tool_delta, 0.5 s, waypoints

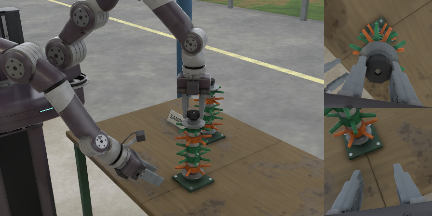R -38 644 965, 69 66 28, 37 0 -93, 50. L 84 489 1062, 0 100 0, 99 0 -16, 38. Base. Camera 731, -1 40 91, 100 2 0

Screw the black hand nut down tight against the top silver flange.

R500500500 L499500500499499627490 B500500500
